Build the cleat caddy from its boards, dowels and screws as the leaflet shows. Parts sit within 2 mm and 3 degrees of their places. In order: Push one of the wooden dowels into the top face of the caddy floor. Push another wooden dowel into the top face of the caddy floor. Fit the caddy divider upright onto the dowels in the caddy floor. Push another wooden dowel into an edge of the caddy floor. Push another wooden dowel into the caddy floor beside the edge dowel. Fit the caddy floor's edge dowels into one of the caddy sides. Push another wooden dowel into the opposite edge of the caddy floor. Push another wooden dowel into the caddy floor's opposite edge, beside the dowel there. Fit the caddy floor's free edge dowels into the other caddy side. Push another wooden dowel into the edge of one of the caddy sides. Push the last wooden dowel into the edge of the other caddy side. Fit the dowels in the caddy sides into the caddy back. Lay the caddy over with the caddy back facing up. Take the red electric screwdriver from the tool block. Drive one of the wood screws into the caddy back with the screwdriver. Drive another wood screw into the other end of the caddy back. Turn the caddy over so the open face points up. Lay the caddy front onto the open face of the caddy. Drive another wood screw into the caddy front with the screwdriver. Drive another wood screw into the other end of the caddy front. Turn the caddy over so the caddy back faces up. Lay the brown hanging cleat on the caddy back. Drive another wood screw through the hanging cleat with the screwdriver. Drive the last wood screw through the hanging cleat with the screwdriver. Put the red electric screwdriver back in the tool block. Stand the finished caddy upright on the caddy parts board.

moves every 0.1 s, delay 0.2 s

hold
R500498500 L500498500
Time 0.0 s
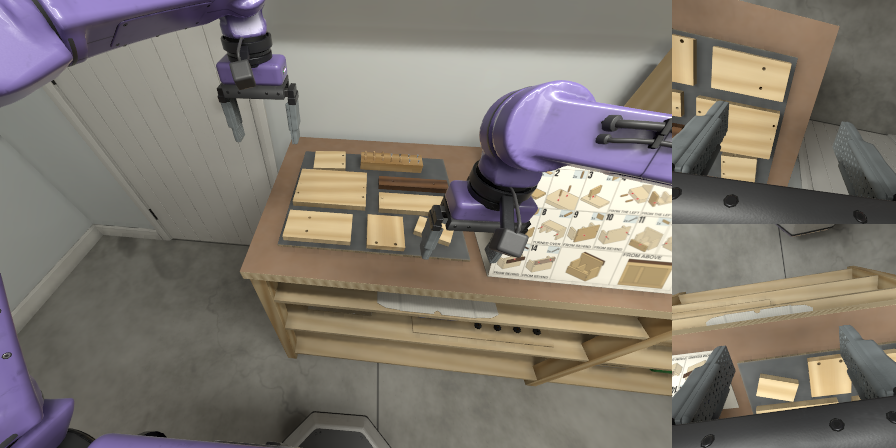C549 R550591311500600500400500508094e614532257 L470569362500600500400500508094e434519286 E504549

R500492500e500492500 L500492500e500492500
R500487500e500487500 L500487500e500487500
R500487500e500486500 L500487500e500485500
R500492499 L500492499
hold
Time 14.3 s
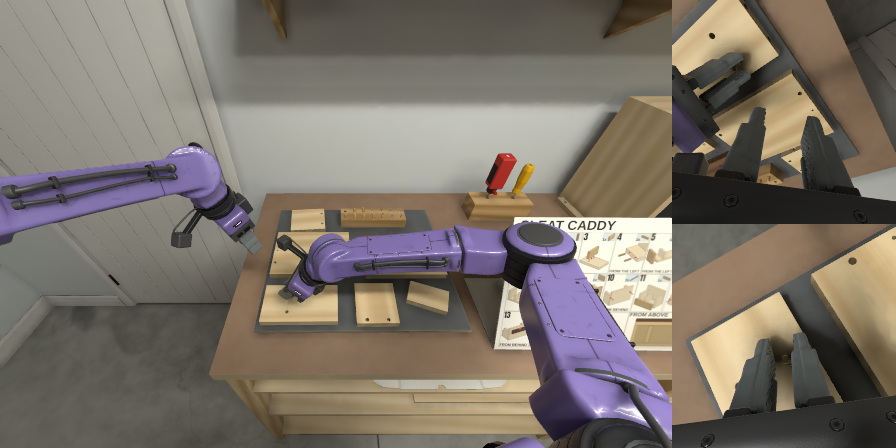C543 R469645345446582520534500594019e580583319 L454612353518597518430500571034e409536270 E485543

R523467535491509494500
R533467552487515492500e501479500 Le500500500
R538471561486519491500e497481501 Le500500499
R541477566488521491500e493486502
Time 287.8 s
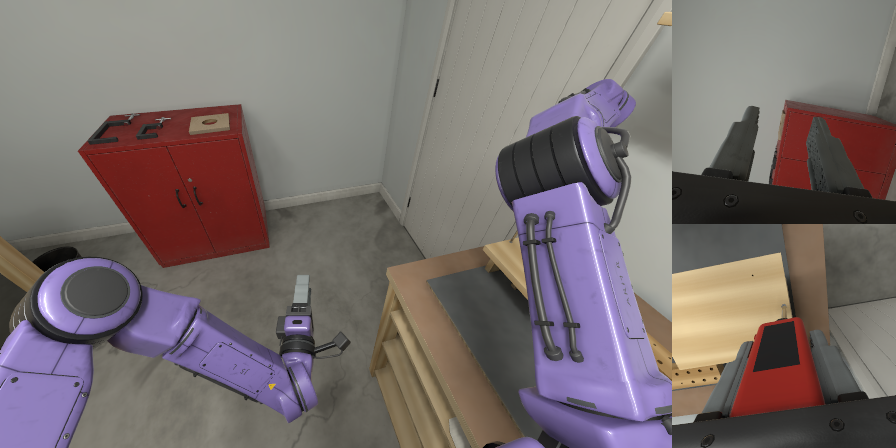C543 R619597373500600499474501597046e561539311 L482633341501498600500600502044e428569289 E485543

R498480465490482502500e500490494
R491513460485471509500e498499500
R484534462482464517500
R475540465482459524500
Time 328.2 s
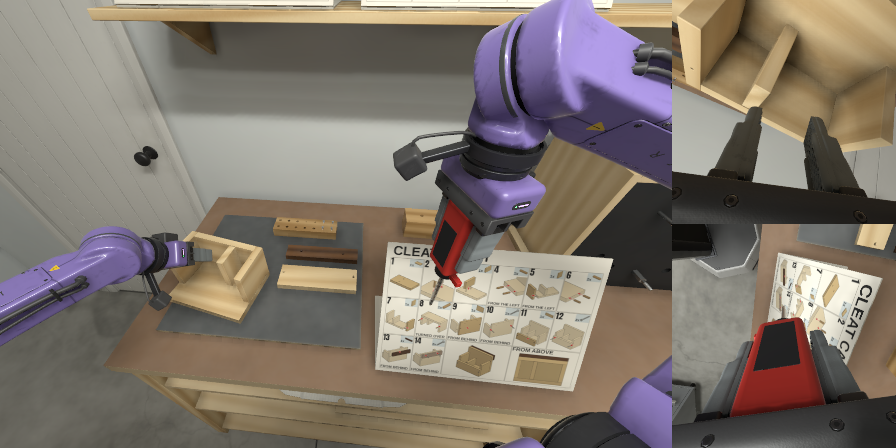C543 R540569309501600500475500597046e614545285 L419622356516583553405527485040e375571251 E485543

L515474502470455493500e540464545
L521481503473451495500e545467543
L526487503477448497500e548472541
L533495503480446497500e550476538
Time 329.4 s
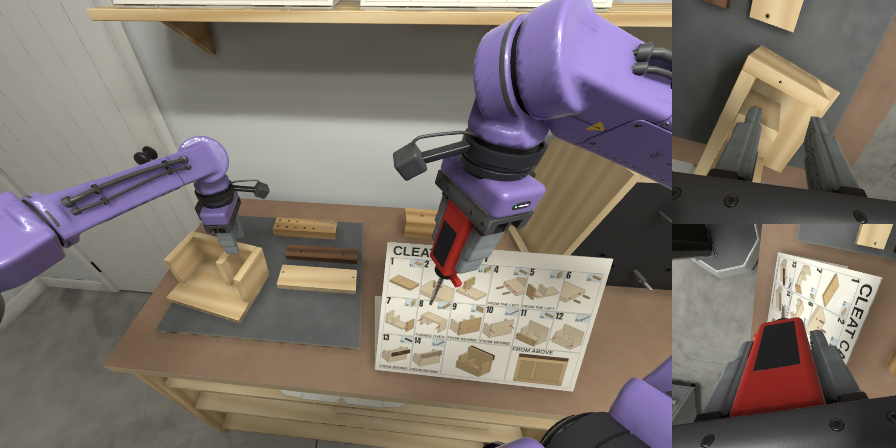C543 R540569309501600500475500597046e614545284 L445618357500600500508500400040e411554281 E485543

hold
hold
B500500499
B500500490
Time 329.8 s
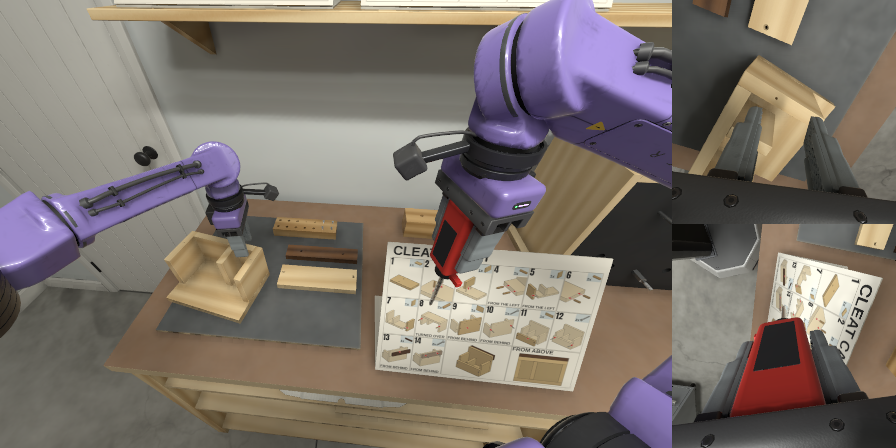C543 R540569309501600500475500597046e614545284 L447619357500600500509500400040e412554281 E485543

B500500473
L502500500 B500500455
R503499499 B500500445
L504499500 B500500447
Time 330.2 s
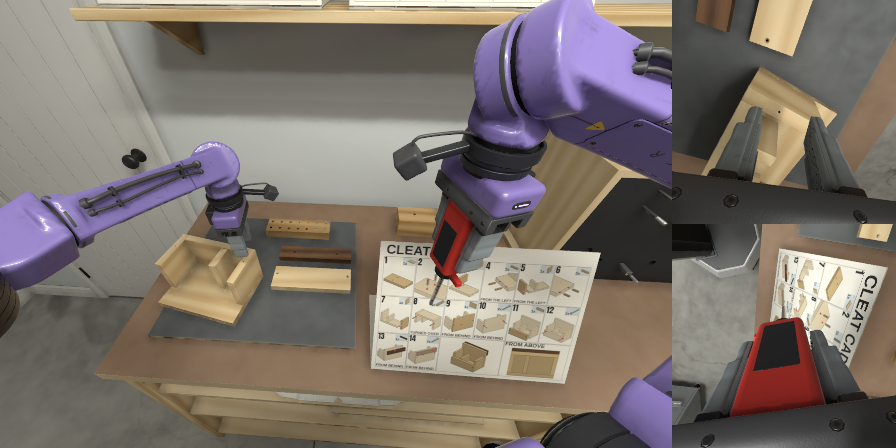C543 R540569309501600500475500597046e615545284 L447619357501600500508500400040e412554281 E485543

B500500458
B500500477
R496498499 L496500499
hold
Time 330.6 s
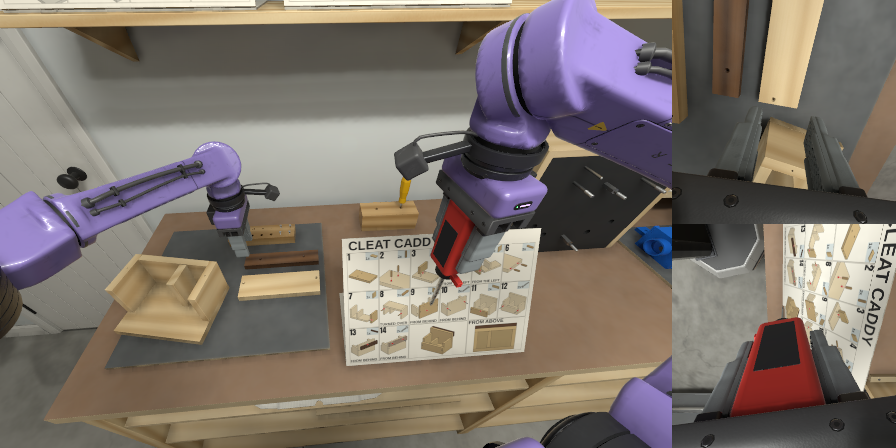C543 R540569309500600500475500597046e613545284 L447619357500600500508500400040e411554281 E485543

hold
R500499500
hold
hold
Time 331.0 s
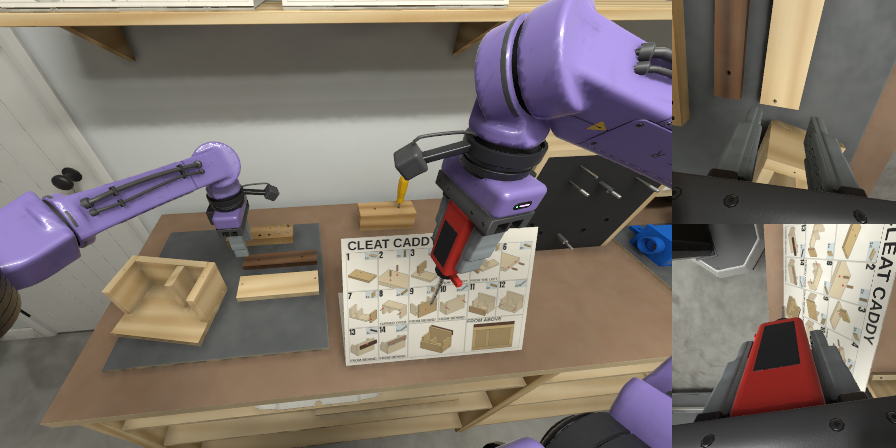C543 R540569309501600500475500597046e614545284 L447619357500600500508500400040e412554281 E485543

hold
hold
L499514499499504500540
L499529499499507500540
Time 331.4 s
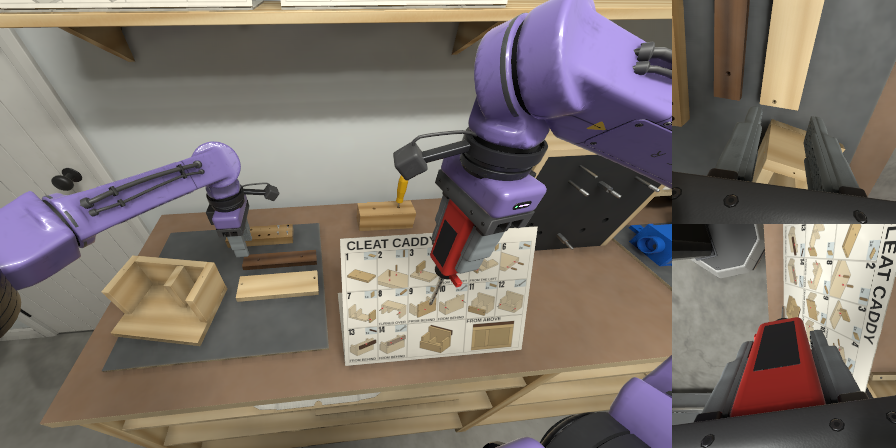C543 R540569309501600500475500597046e614545284 L447619357500600500508500400045e412554281 E485543

L499550499499508499528e496525506
L498563500501505499500e494531506
L497568499501500499500e496533507
L497565499501495500500e500529506
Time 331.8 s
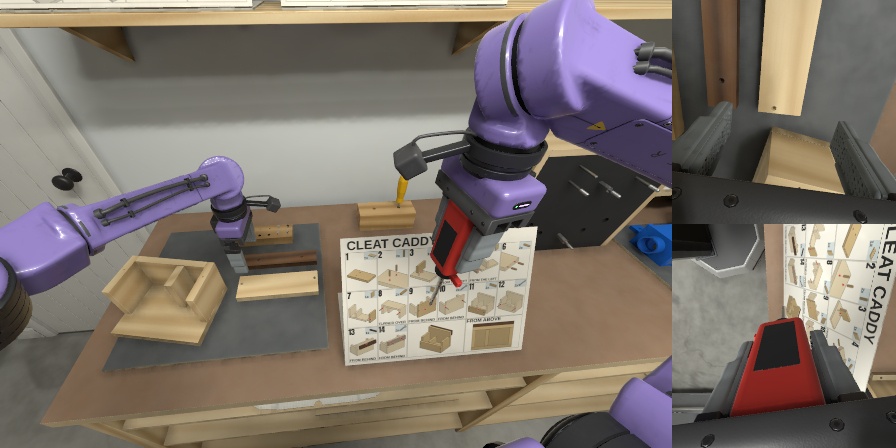C543 R540569309501600500475500597046e613545284 L446632357501600499501499400088e411560283 E485543

L498554499501493501500e503524506
L499542499501494501500e503521505
L500526500e503512503
Le501507501
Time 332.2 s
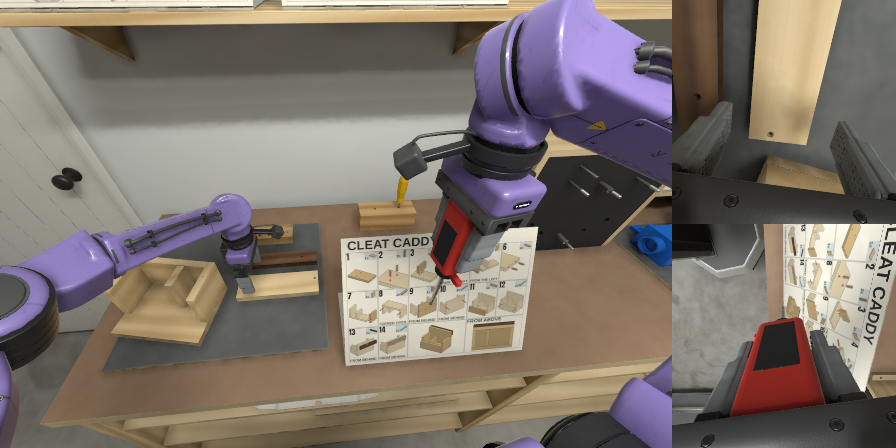C543 R540569309501600500475500597046e614545284 L446650357500600499507499400088e412569285 E485543

L499505500
hold
hold
hold
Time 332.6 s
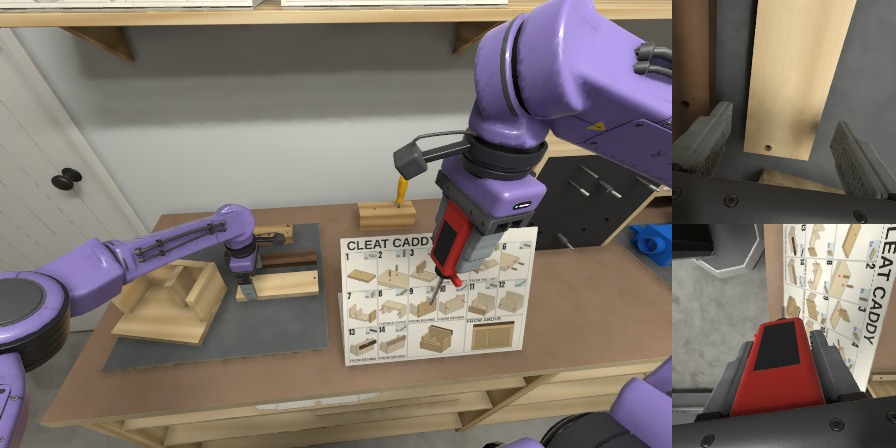C543 R540569309501600500475500597046e614545284 L446654357500600500508500400088e412570285 E485543

hold
hold
R499499501
hold
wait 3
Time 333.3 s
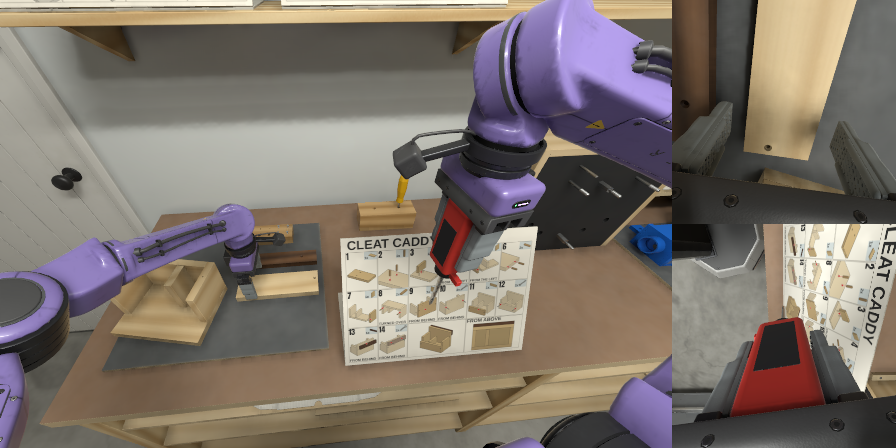C543 R540569309501600500475500597046e614545284 L446654357500600500508500400088e412570285 E485543

L501505499500499500500
L502511499
L502517500
L501518500
L500517500
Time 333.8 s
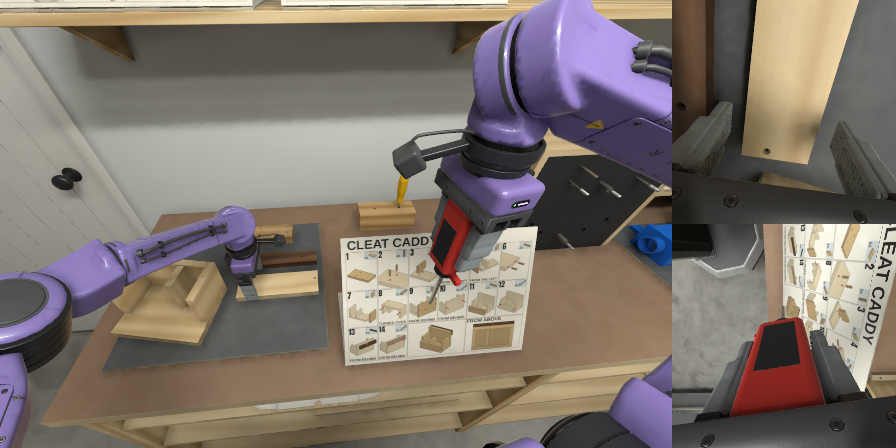C543 R540569309501600500475500597046e613545285 L446656357500600500509500400088e412571286 E485543

L500514499
hold
L500504500
hold
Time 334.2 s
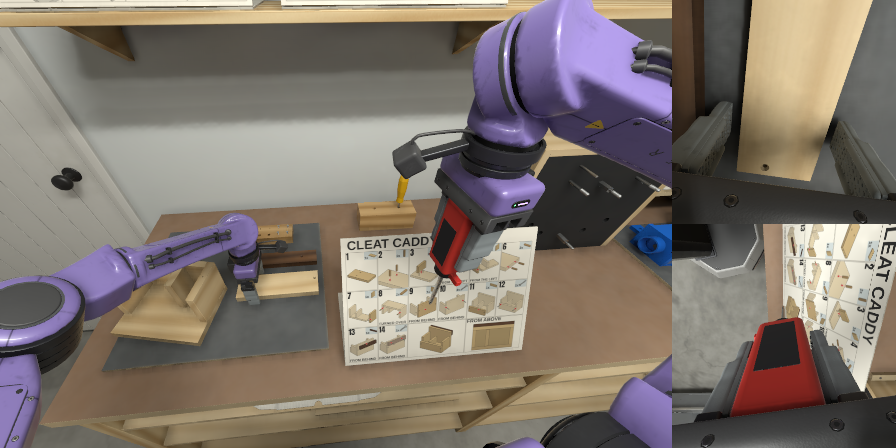C543 R540569309501600500475500597046e614545284 L446661357500600500509500400088e413574286 E485543

hold
hold
L500500499500500500460
L500500499500500500460
L500500499500500500460
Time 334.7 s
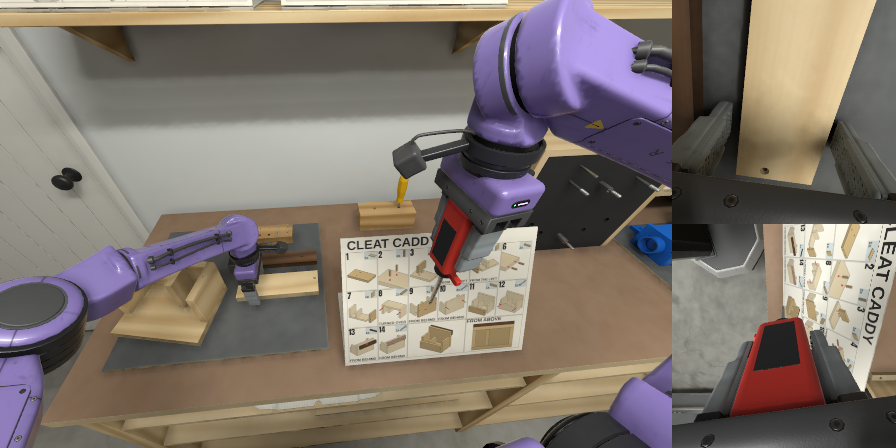C543 R540569309501600500475500597046e614545284 L446662357500600500509500400071e414574286 E485543

L500500500500500500490
L500500500500500500490
L500500500500500500490
hold
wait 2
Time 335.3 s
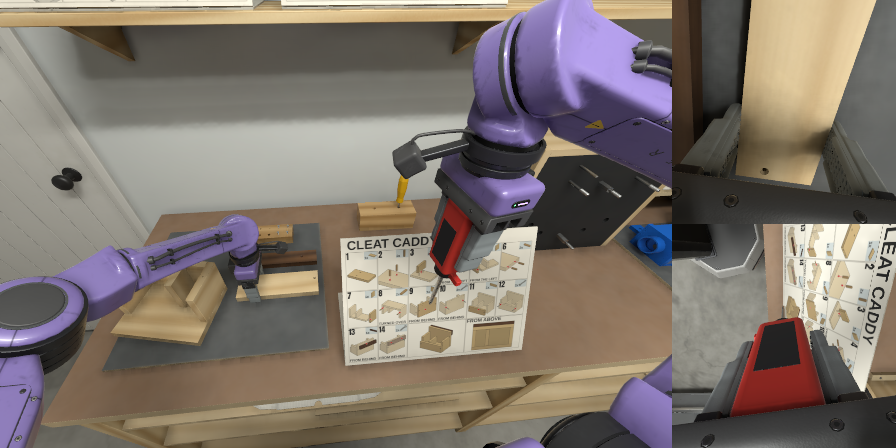C543 R540569309501600500475500597046e614545285 L446662357500600500509500400069e414574286 E485543

hold
L500486500
L500471497500501500500e491485495
L501455486500510499500
L501446473499521499500
L500445464498536498500
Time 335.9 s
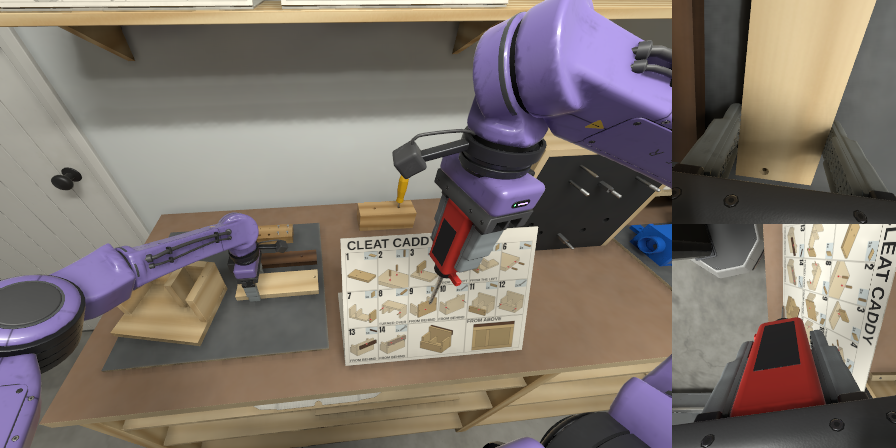C543 R540569309501600500475500597046e614545284 L446657356500600500508500400069e411570285 E485543

L498448462498548498500e466476476
L496454467498556497500e468487477
L494460472498560497500e472495480
L491464478499561497500e476498482
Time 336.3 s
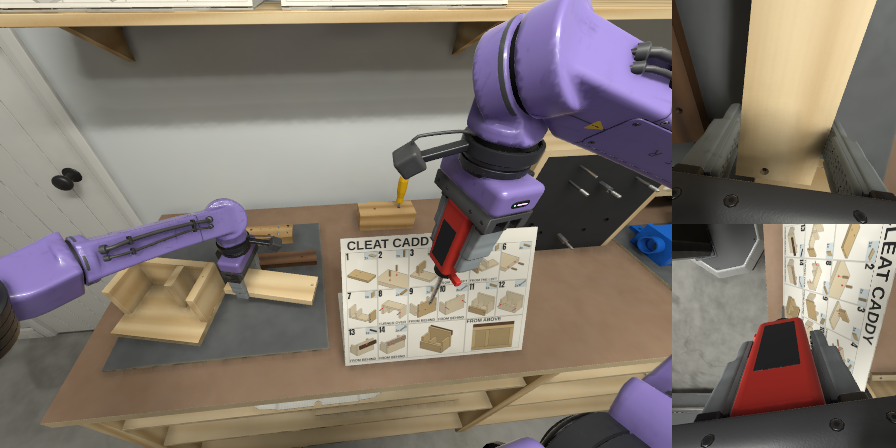C543 R540569309501600500475500597046e614545285 L446641346501600499470499405069e401561278 E485543

L488467481499561497500e478501483
L485469485500561496500e480503484
L482472488500561496500e481505484
L479475491501561497500e483508486
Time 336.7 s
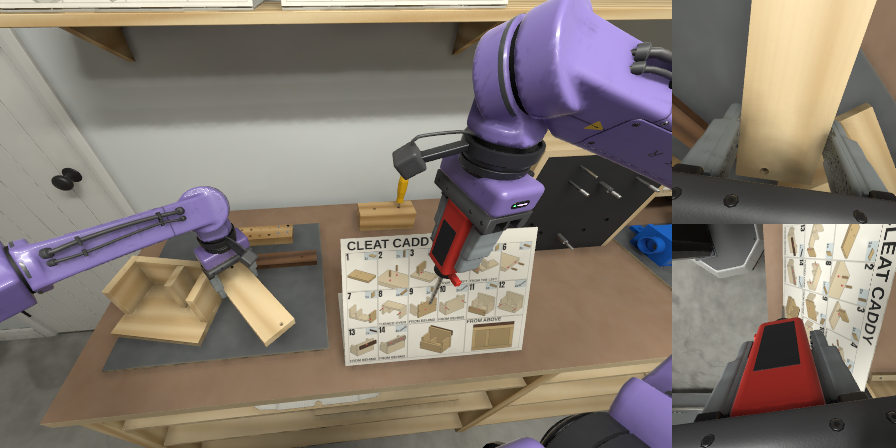C543 R540569309501600500475500597046e614545284 L443629339503600497417500444069e393561272 E485543

L478477494502561497500e485509488
L475480497502561498500e487511490
L474483500502561498500e489513492
L472487503503561499500e491514494
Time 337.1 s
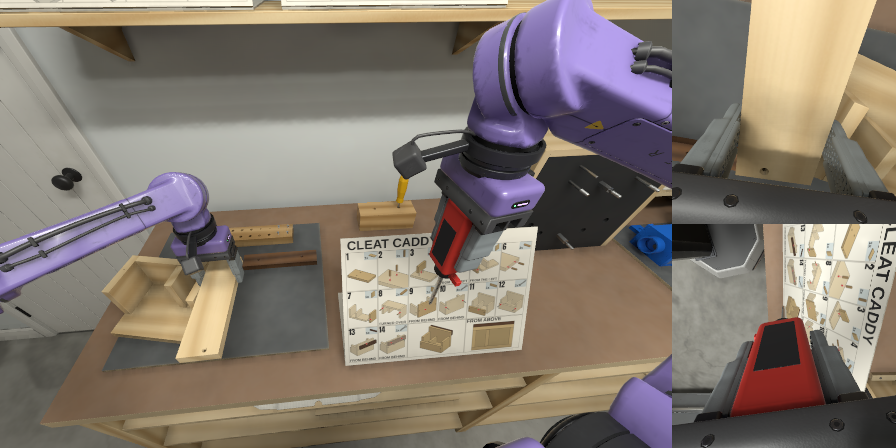C543 R540569309501600500475500597046e614545284 L437621336504600496400504508069e388564268 E485543

L471491506503560499500e492514494
L469494509503560499500e494515496
L468498511503560500500e496519499
L466504516503560501500
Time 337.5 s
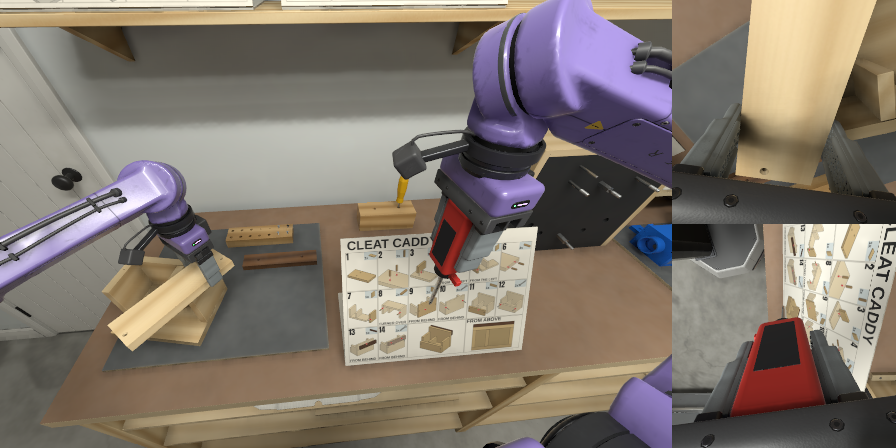C543 R540569309501600500475500597046e614545284 L428617338503600497427504569069e385568266 E485543

L465510520503558502500
L467517525503549502500
L471523527502538502500
L479527522502524502500e509523509
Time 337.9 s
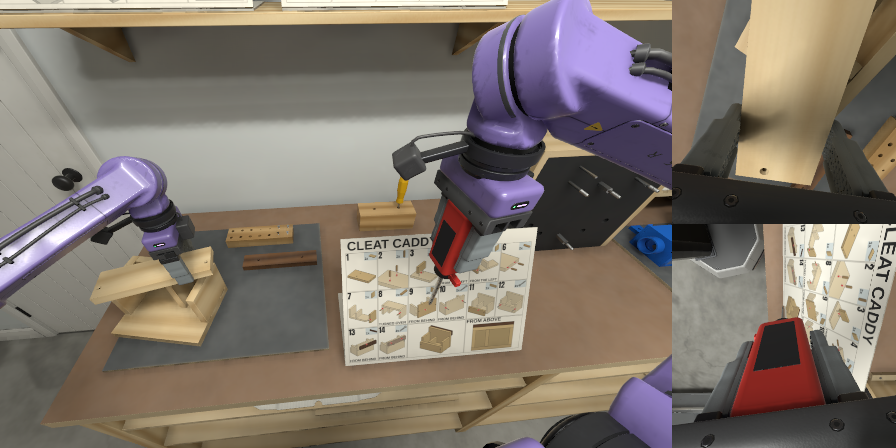C543 R540570309501600500475500597046e614545285 L416620344502600499491501600069e385575267 E485543

L488528514e506519506
L495520506
L499511502
hold
